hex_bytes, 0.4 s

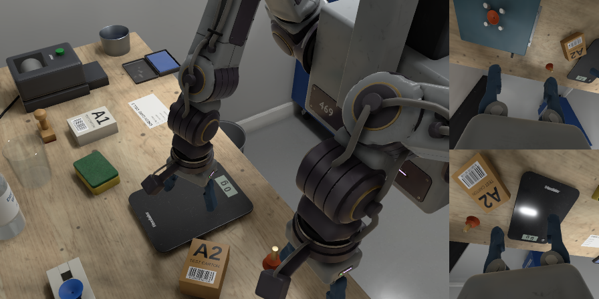R -59 604 514, -8 100 5, -89 -10 45, 72. L 104 476 270, 0 100 0, -51 -1 86, 72. Base. Camera 737, 0 69 72, 100 0 0

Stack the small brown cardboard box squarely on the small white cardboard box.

A575C19D27B28365B9000800800800800800800000800800800
